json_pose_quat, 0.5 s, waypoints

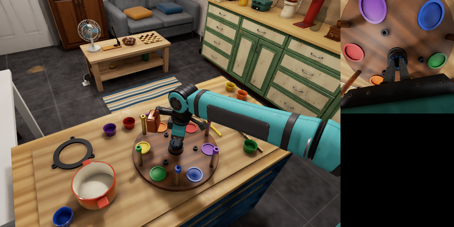R 634 145 82, 4 3 -100, -70 71 0, 12. Camera 223 486 726, 59 -43 -68, -57 -82 3
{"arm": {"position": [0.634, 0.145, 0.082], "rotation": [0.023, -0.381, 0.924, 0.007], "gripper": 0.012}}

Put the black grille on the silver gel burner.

{"arm": {"position": [0.635, 0.145, 0.073], "rotation": [0.022, -0.381, 0.924, 0.009], "gripper": 0.000}}
